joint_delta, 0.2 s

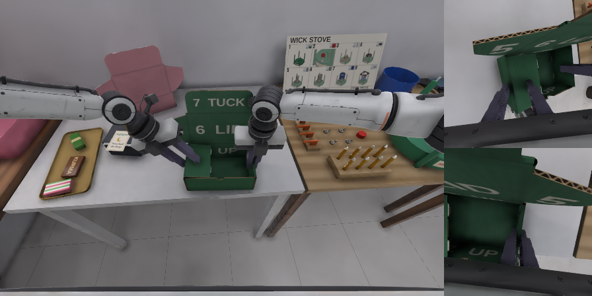R joints 81 26 -99 91 79 -76 66, 482 -99 57, 6 0 -100, 2 -100 0, 8. L joints 100 40 -125 100 110 -36 46, 477 103 87, 9 -45 -89, -2 -89 45, 42. Torso joints 386. Base. Head 0 52. Camera 144 0 569, 62 0 -78, 0 -100 0

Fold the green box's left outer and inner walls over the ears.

R492502497494499506495497 L509382500462395387673487
